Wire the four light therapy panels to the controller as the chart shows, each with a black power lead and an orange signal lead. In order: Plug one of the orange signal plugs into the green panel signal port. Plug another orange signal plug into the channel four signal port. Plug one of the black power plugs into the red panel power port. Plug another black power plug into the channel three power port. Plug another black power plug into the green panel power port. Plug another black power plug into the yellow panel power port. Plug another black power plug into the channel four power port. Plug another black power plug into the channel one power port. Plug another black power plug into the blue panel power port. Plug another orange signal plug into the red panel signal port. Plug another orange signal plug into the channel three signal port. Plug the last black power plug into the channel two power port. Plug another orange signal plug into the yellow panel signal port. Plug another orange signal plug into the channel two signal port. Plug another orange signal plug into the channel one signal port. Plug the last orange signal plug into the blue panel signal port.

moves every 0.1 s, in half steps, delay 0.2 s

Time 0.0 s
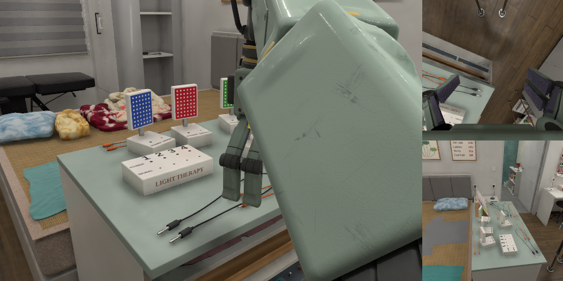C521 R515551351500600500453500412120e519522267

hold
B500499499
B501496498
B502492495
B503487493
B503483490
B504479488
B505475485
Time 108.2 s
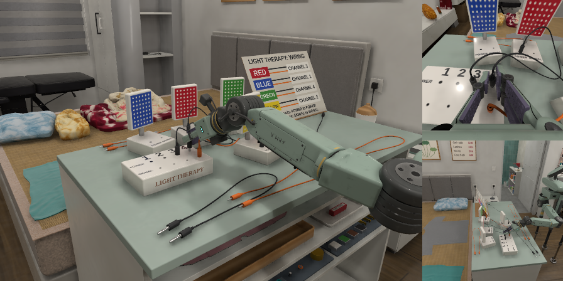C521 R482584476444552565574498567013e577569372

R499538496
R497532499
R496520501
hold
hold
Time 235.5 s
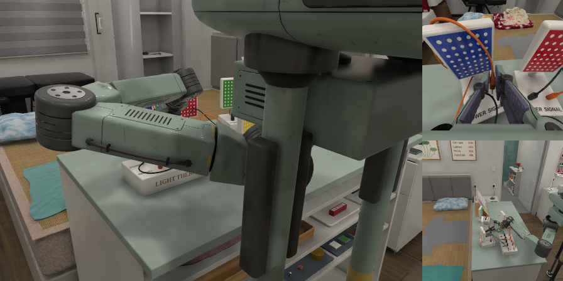C521 R454578510456554572585498553011e436541388

hold
R500500500501496502500
R500500500504490505500
R501500497509486507500
R503502497511484506500
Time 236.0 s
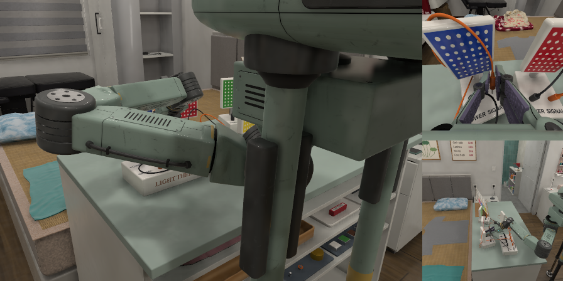C521 R454578510454552572584498554011e436543388

R501502497509484505500
R499500498506488504500
hold
hold
hold
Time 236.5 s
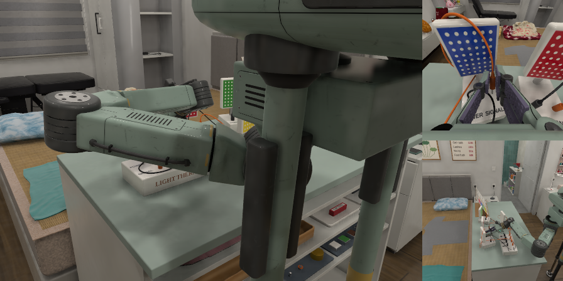C521 R454578510443544569577498564011e436545394

R503522501
R504542500e498516507
R502540499
R500524500
R500514500
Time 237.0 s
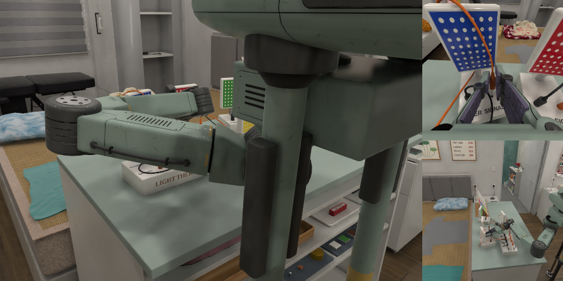C521 R454584510443544569577498564011e436547395

R502510499
R502508499
R503506497
R508506493
R513504489
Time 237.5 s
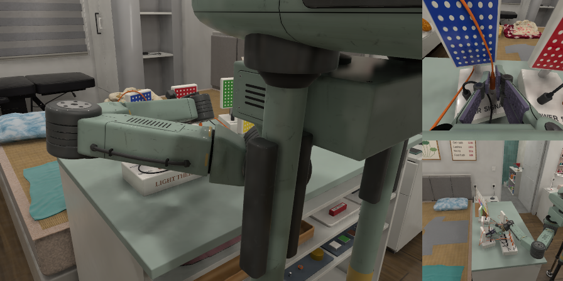C521 R454586510443543570577498564011e435549395

R514504486
R514506486
R512510487
R512512487
R509512490
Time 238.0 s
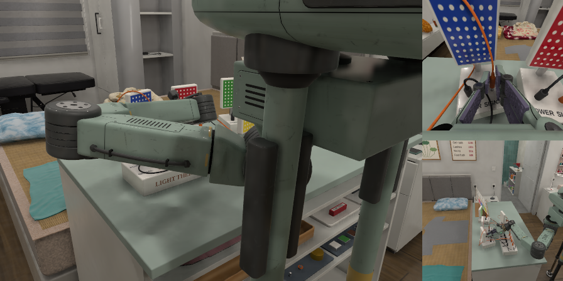C521 R456585508442542570576498564011e435549395

R506510493
R505510496
R503514497
R504518499
R503522497
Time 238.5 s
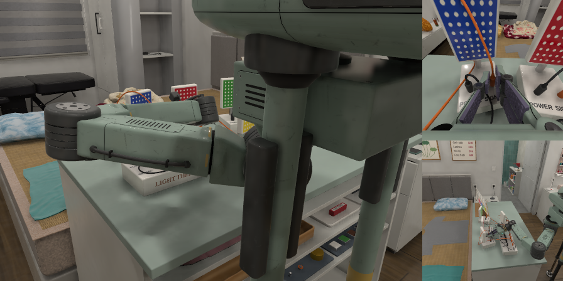C521 R457587506442543570576498564011e435550394

R503524497
R503526497
R500518500
R497518503
hold
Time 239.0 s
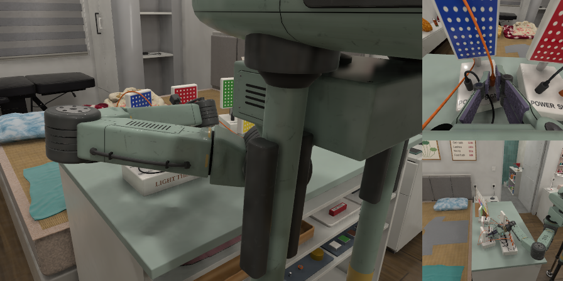C521 R457588506442542570577498564011e435551394

hold
R501510502e501494502
R502504499497500499513
R502502499
hold
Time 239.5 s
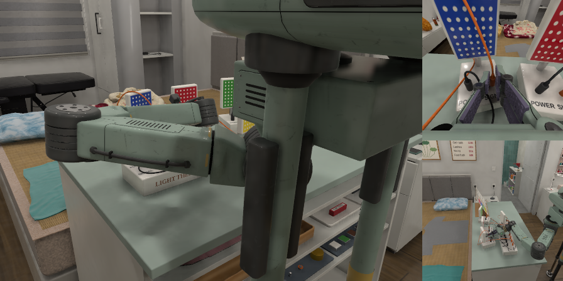C521 R457588506443543570577498564011e435550394

hold
R501498497500500500524
R513490484
R525478466499500498500
R537464451494500496500
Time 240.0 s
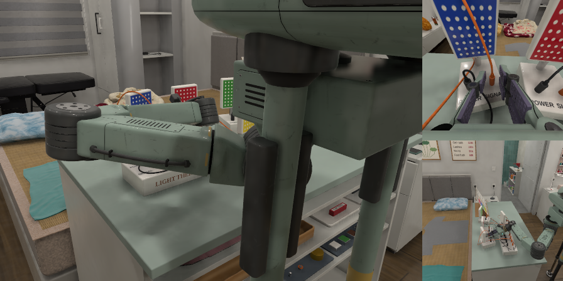C521 R458588506443544569577498564030e435550394

R543456444487500490500e503462481
R540456450479500485500e505456485
R534456456472500479500e506458487
R529452459469500476500
R525444460469500476500
